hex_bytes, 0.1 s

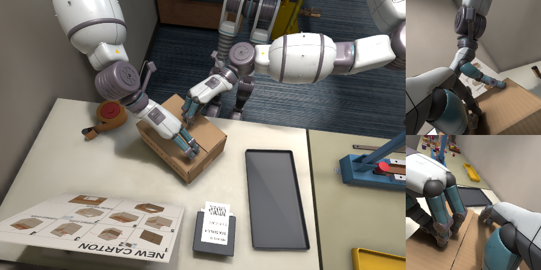R -73 649 327, 13 99 10, 72 -3 -69, 119, tips 22 -36 138, 30 151 140, 5 152 140. L -23 635 386, -36 85 -38, 59 53 61, 0, tips 20 -55 148, 32 -66 154, 6 -65 154. Base. Camera 784, 3 89 45, 100 -3 0

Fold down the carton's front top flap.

7FC8027718008008000008007ED7FC8008008008008008007FB7CE798800800800FFF800800800800800800800800800800800800
